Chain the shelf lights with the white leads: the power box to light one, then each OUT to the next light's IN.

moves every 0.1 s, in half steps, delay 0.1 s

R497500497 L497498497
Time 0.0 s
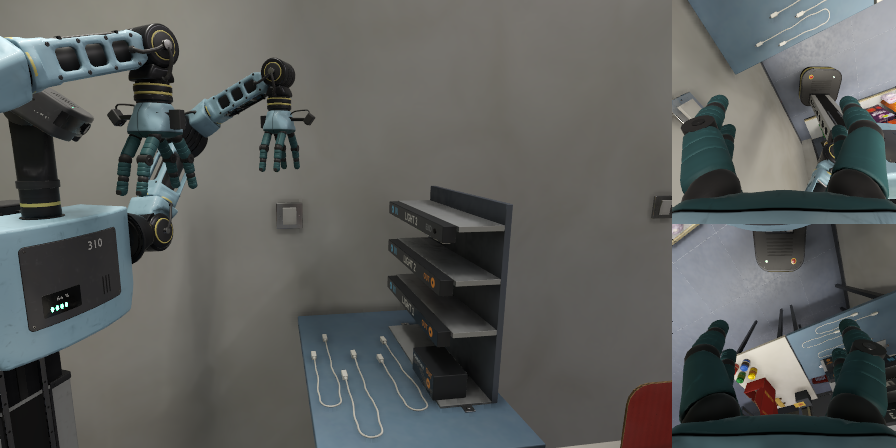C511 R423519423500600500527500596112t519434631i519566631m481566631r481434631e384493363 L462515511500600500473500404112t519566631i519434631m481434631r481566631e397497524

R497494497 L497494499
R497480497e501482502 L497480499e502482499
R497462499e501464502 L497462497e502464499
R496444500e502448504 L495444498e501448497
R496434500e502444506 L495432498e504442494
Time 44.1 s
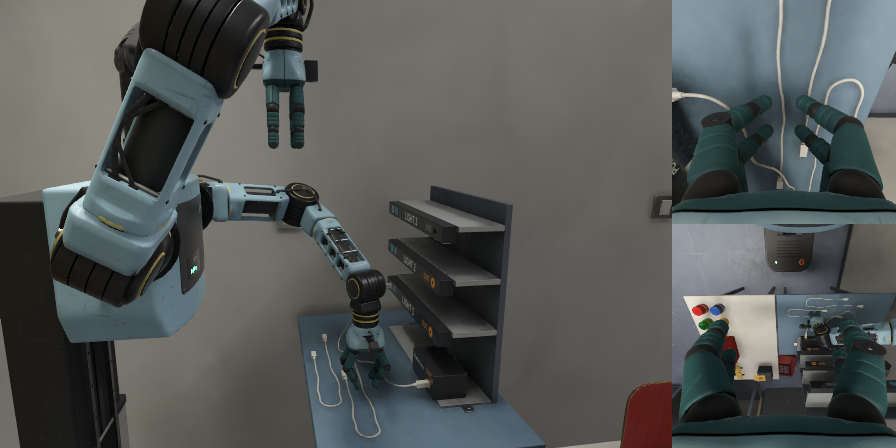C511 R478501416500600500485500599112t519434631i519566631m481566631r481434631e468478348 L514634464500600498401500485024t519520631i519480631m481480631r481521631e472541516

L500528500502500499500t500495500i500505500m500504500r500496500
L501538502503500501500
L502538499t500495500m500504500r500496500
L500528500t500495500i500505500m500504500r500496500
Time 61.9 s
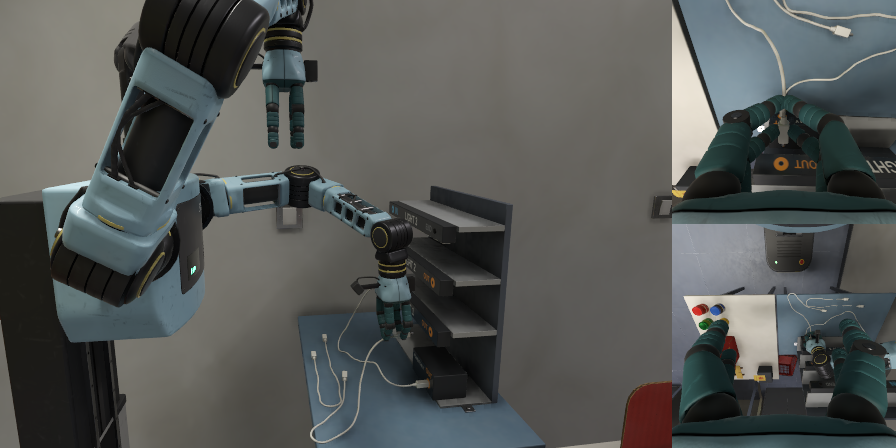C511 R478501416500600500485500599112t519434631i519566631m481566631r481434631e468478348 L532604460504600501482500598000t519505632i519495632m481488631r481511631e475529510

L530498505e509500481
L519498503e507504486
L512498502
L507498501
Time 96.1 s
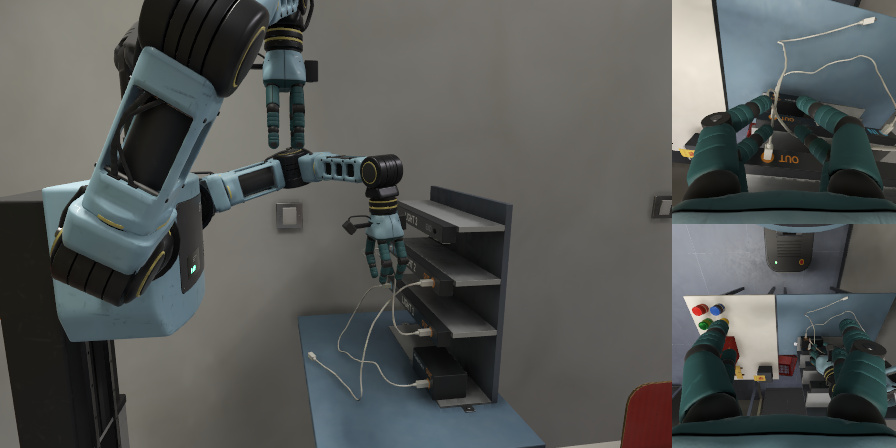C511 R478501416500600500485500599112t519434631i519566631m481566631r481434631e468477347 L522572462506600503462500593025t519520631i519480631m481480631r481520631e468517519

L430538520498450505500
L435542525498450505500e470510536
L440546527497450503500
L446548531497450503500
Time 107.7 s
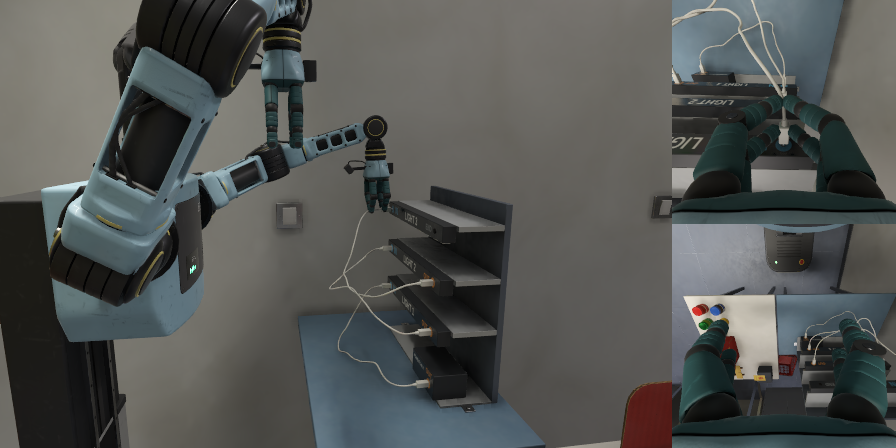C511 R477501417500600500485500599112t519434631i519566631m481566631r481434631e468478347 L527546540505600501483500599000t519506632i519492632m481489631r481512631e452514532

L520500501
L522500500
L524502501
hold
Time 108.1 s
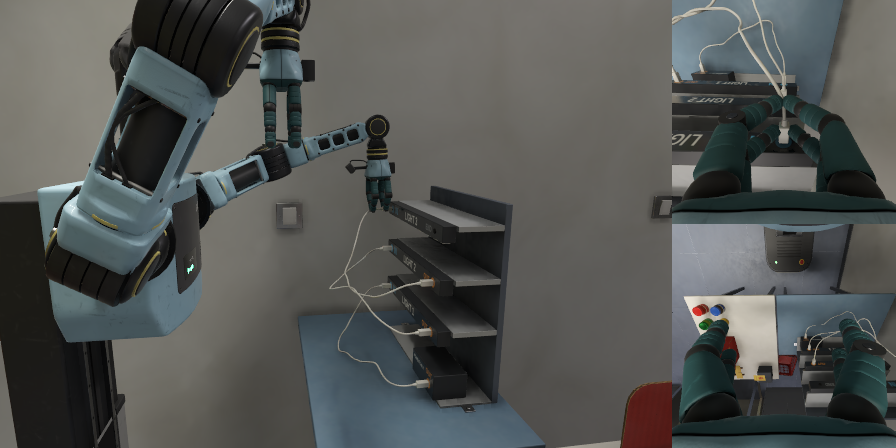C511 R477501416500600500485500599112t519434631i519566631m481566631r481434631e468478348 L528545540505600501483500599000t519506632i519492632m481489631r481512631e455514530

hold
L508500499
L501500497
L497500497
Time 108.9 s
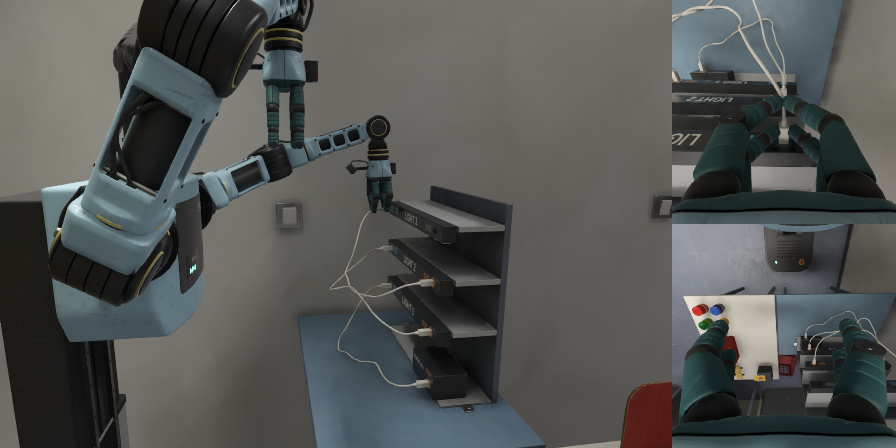C511 R478501417500600500485500599112t519434631i519566631m481566631r481434631e468478348 L529546540505600501483500599000t519506632i519492632m481489631r481512631e454514531

hold
hold
L498498496t500480488i500530481m500527484r500473484
L500498496t500493494i500515491m500514493r500486493
Lt500509499i500495498m500497499r500502499
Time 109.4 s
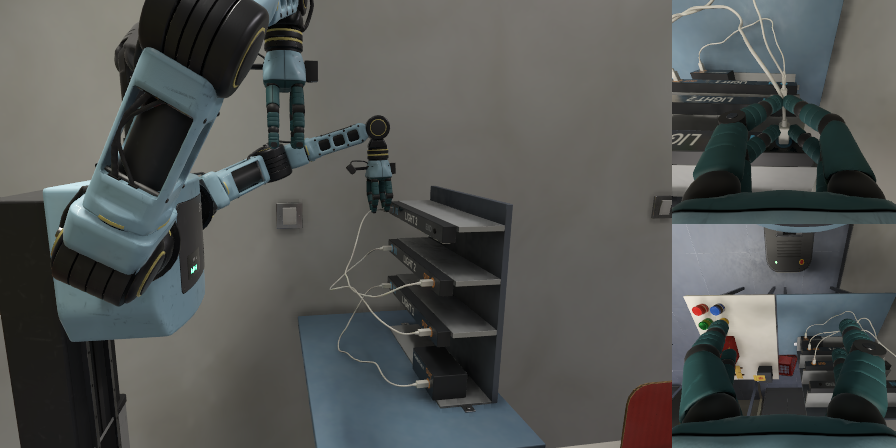C511 R478501417500600500485500599112t519434631i519566631m481566631r481434631e468478347 L529546540505600501483500599000t519506632i519492632m481489631r481512631e453514532

Lt499514499i500488499m500491500r500508500
Lt499515501i500486500m500490501r500508501
Lt500509501r500508501
Lt500502500i500496500m500497500r500503500
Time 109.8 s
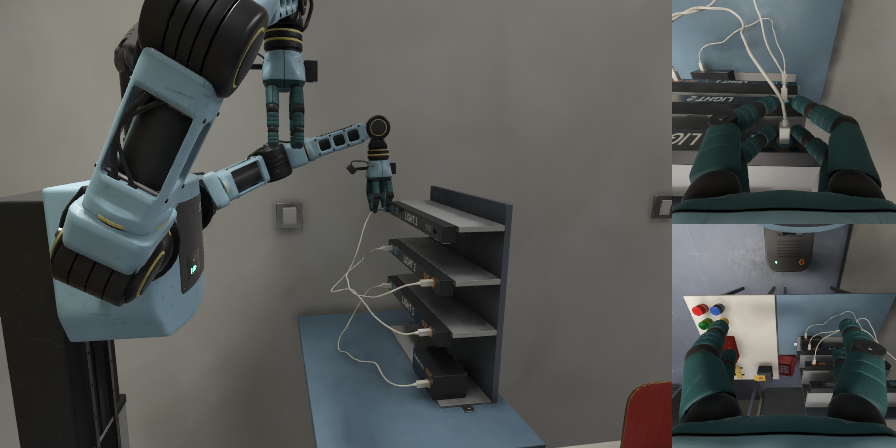C511 R478501417500600500485500599112t519434631i519566631m481566631r481434631e468478347 L529546540505600501483500599018t518518631i519484631m481483631r481518631e453514532

Lm500499500
Lr500499500
hold
L497498497
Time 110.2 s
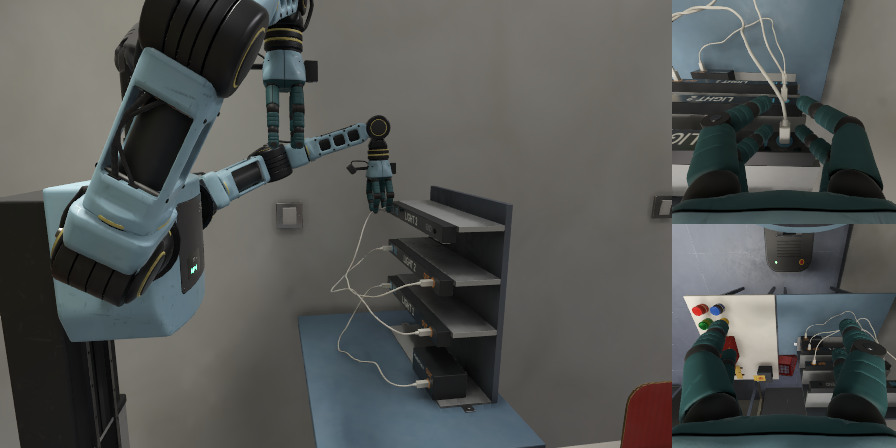C511 R478501417500600500485500599112t519434631i519566631m481566631r481434631e468477347 L529546540505600501483500599025t519520631i519479631m481480631r481521631e453514532

hold
hold
L485490495500500496500e482492509
L474480494501500493500
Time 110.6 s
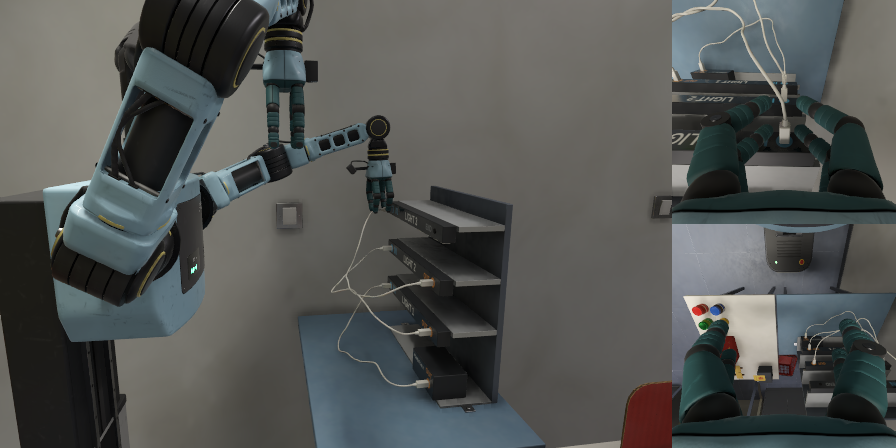C511 R478501417500600500485500599112t519434631i519566631m481566631r481434631e468477347 L529545540506600501483500599025t519520631i519479631m481480631r481520631e452514532

L454468489503500486500
L437464483503500481500t500506500i500494500m500494500r500506500
L417472472503500477500t500513500i500487500m500487500r500513500
L403484460503500475500i500488500
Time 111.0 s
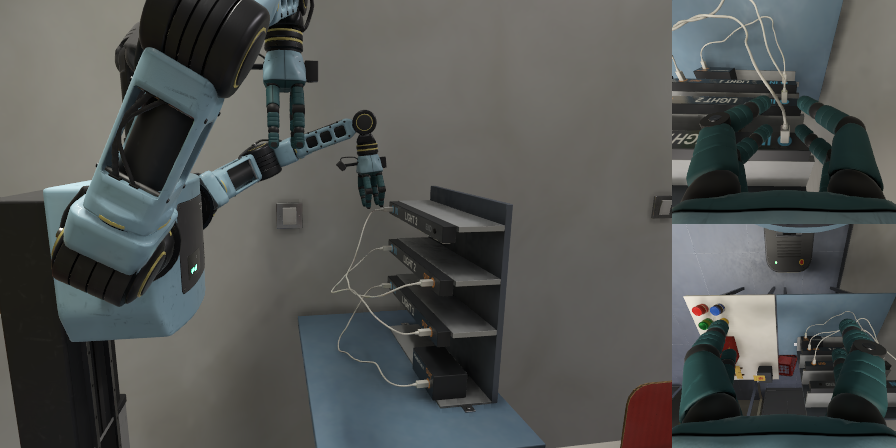C511 R478501417500600500485500599112t519434631i519566631m481566631r481434631e468477347 L522541539513599503483500599030t519523631i519477631m481477631r481523631e445514537

L392498447505500474500
L384506440503500475500
L389510442503500477500
L403510449502500480500
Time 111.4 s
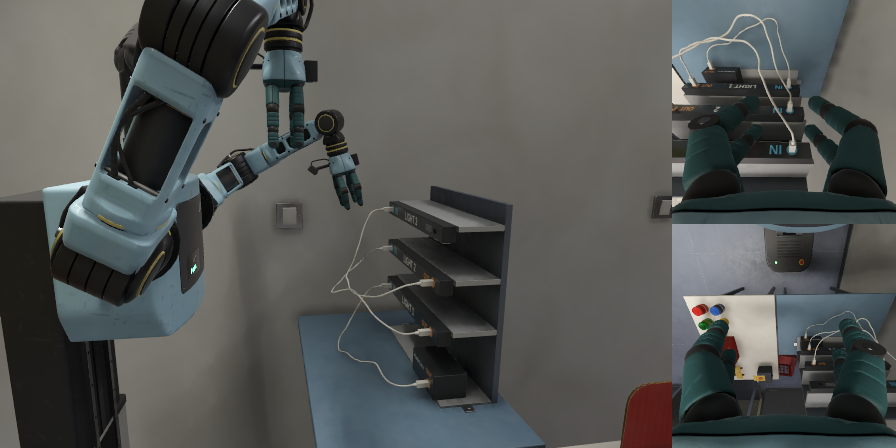C511 R478501417500600500485500599112t519434631i519566631m481566631r481434631e468478347 L506541531528596505483500599049t519533631i519467631m481467631r481533631e426521545

L425508460501502487500
L447506470501502491500
L469502482
L485500489499500498500
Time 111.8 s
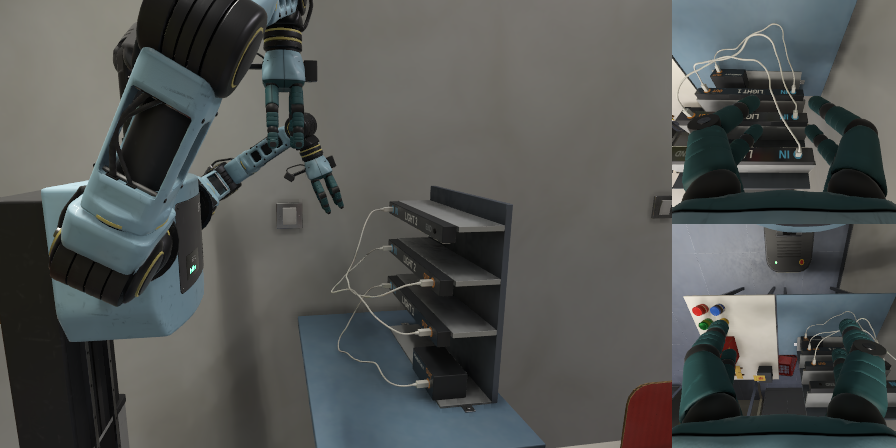C511 R477501417500600500485500599112t519434631i519566631m481566631r481434631e468478347 L494542525537593507483500599050t519533631i519467631m481467631r481533631e414528547

hold
hold
hold
hold
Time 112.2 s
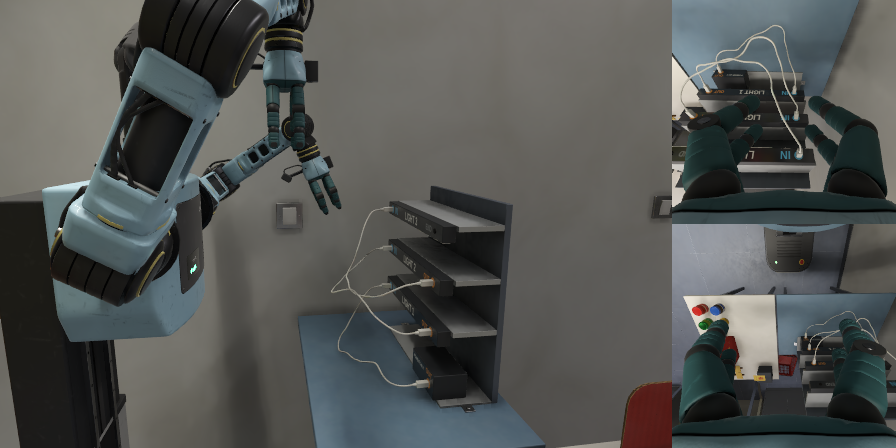C511 R478501417500600500485500599112t519434631i519566631m481566631r481434631e468478348 L493542524537593506483500599050t519533631i519467631m481467631r481533631e412529547

hold
hold
hold
hold
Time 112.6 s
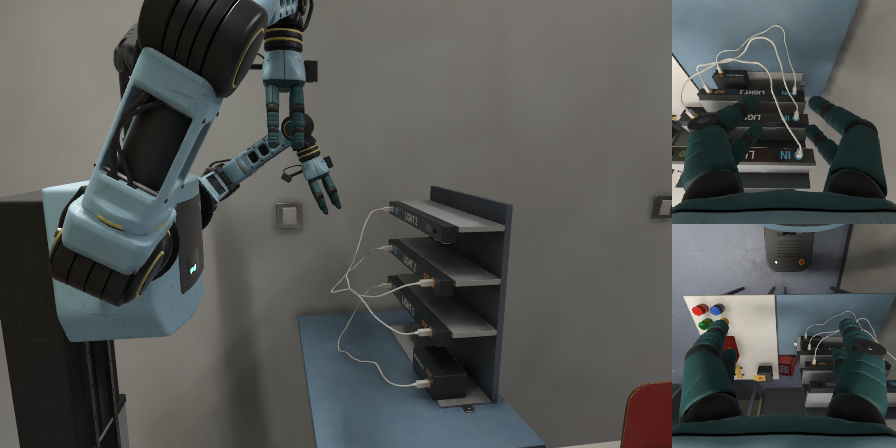C511 R478501417500600500485500599112t519434631i519566631m481566631r481434631e468478347 L493542525537593506483500599050t519533631i519467631m481467631r481533631e412529547

hold
hold
hold
hold
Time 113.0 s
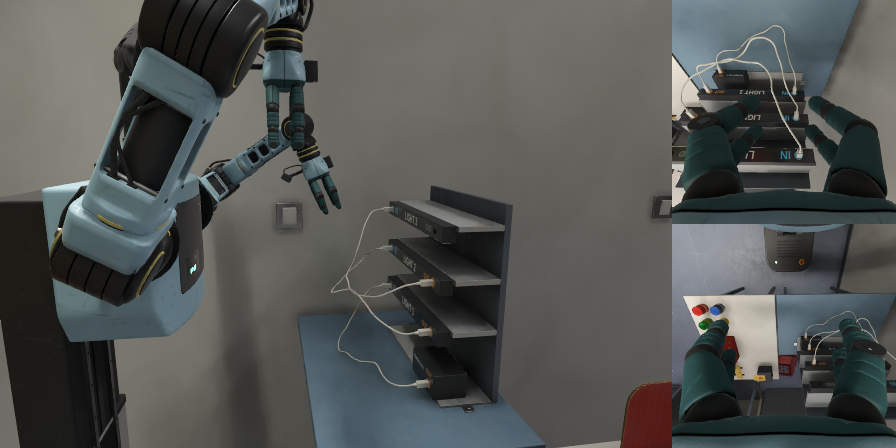C511 R478501417500600500485500599112t519434631i519566631m481566631r481434631e468478347 L493542525537593506483500599050t519533631i519467631m481467631r481533631e412529547

done
